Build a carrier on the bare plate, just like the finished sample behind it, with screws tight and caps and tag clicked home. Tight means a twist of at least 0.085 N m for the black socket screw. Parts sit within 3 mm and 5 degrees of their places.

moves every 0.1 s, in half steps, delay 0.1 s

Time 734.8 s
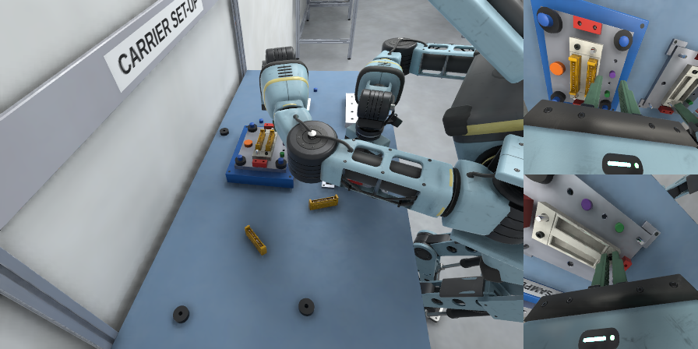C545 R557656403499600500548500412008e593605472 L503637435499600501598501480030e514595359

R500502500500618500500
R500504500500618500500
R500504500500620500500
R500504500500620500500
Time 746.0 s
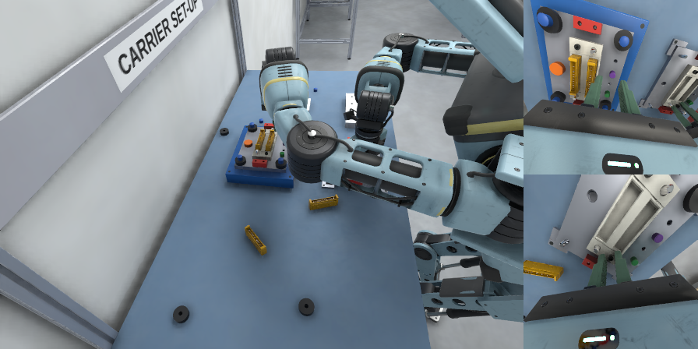C545 R557657403499600500572501569016e593602472 L503637435499600501598501480030e514595359

R500500500500382500500
R500500500500382500500
R500500500500382500500e500490502
R500500500500382500500
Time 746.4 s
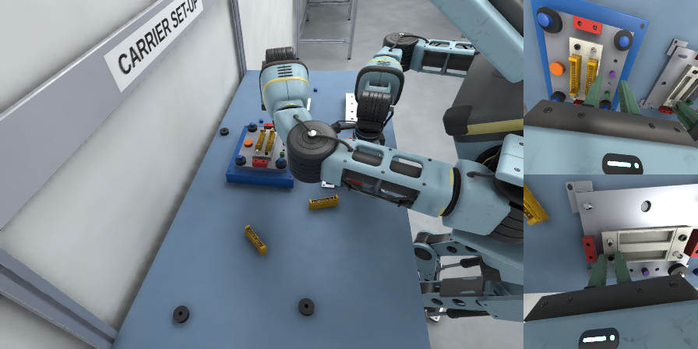C545 R557657403499600500491500600016e593601472 L503637435499600501598501480030e514595359

R500500500500382500500
R500498500500414502500
R500500500500462502500
R500500500500490500500
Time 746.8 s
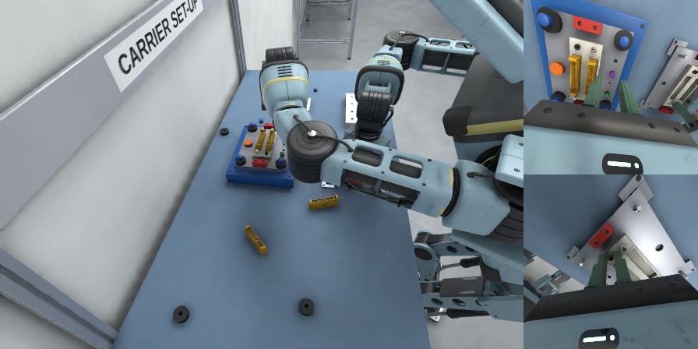C545 R557657403499600500423500563016e593600473 L503637435499600501598501480030e514595359

hold
hold
R500500500500502500484
hold
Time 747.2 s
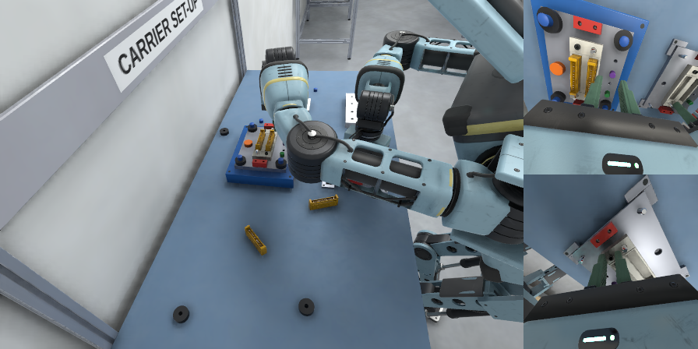C545 R557657403499600500420500560016e593600473 L503637435499600501598501480030e514595359

R500500500500500500500
hold
hold
R500500500500530500500
R500500498500578500500
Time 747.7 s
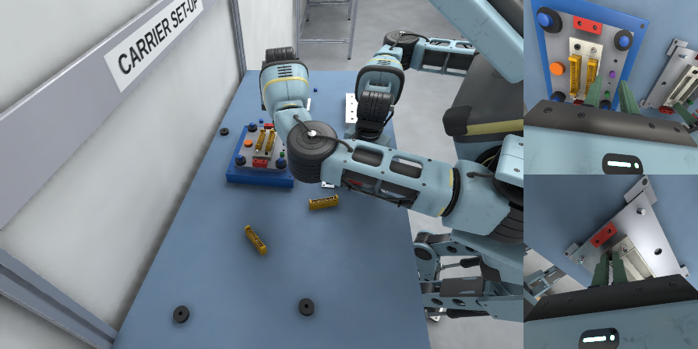C545 R557657403499600500420499560008e593600473 L503637435499600501598501480030e514595359

R500500498500608500500
R500500498500616500500
R500500500500618500500
R500500500498618500500
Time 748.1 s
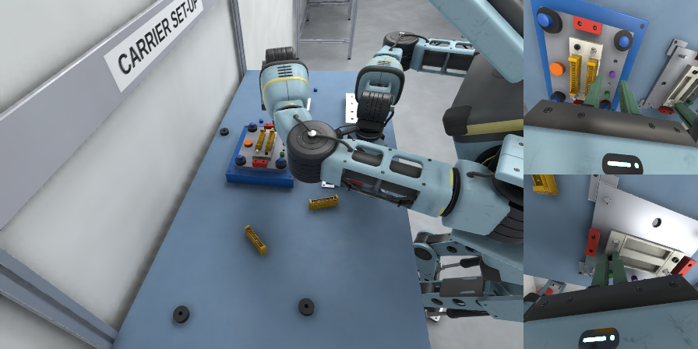C545 R557657403499600500478500598008e593601472 L503637435499600501598501480030e514595359

R500500500498618500500
R500500500500618500500e500496500
R500500500500618500500
R500500500500618500500
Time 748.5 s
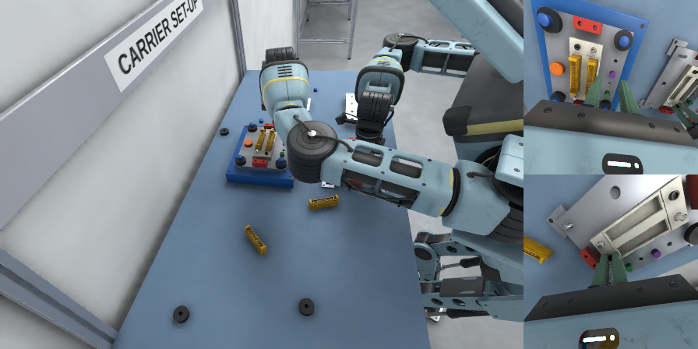C545 R557657403499600500562501578008e593601472 L503637435499600501598501480030e514595359

R500500500500616500500
R500500500500618500500
R500500500498618500500
R500500500498620500500
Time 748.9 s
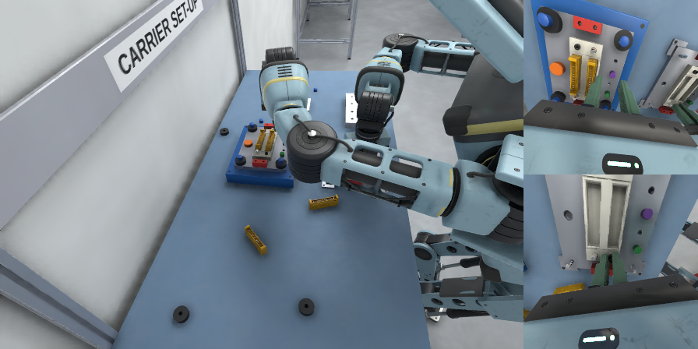C545 R557657403499600500600501502008e593602472 L503637435499600501598501480030e514595359

R500500500500618500500
R500500500500618500500
R500500500500618500500
R500500500500618500500
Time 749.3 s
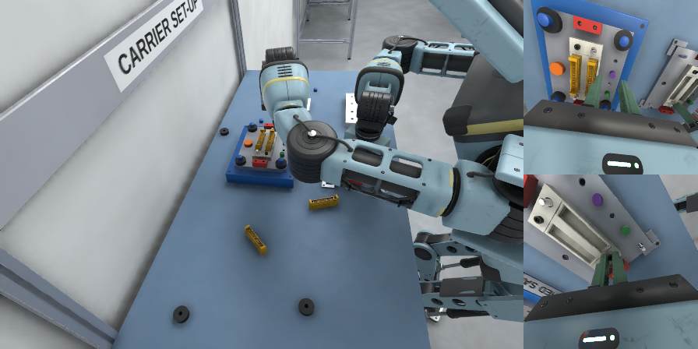C545 R557657403499600500565501424008e593603472 L503637435499600501598501480030e514595359

R500500500500618500500e500500500
R500500500500618500500
R500500500498618500500
R500500500498618500500
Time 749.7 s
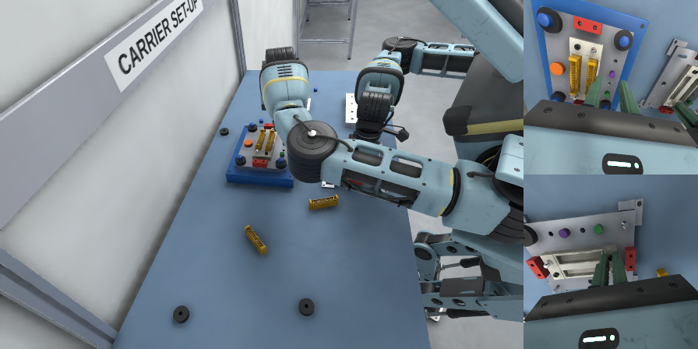C545 R557657403499600500482500402008e593604472 L503637435499600501598501480030e514595359

R500500500500618500500
R500500500500618498500
R500500500500618498500
R500500500500618500500
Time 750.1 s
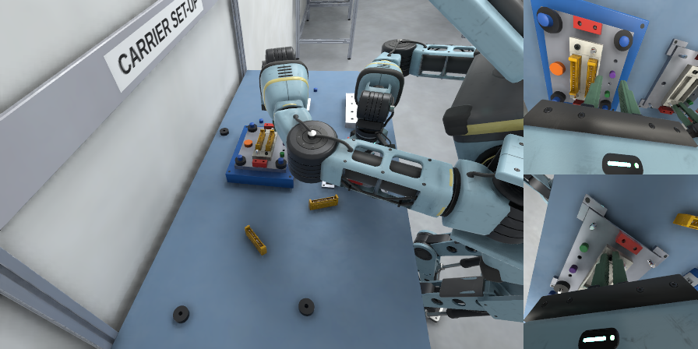C545 R557657403499600500412499452008e593606472 L503637435499600501598501480030e514595359

R500500500500586500500
R500500500500540500500
hold
hold
